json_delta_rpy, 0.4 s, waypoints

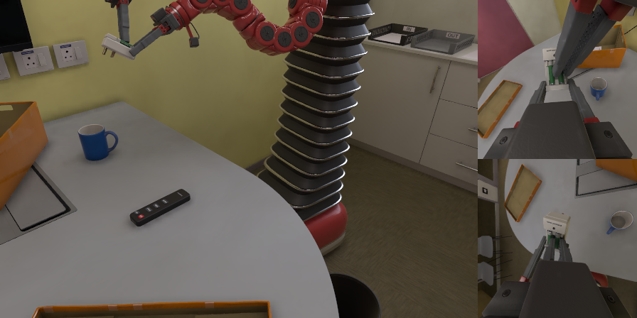R 716 69 1133, 25 50 -83, 9 -87 -49, 9. L 707 90 1104, 88 2 -47, -11 -96 -24, 43. Camera 1008 1027 1344, -48 -71 -52, -83 56 0

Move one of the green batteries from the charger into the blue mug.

{"right": {"position": {"x": -4.0, "y": -2.4, "z": 6.8}, "rotation": {"roll": 0.0, "pitch": -0.5, "yaw": -0.3}, "grip": 0.00}, "left": {"position": {"x": -1.9, "y": -1.3, "z": 0.9}, "rotation": {"roll": -0.4, "pitch": 0.0, "yaw": -0.2}, "grip": 0.42}}
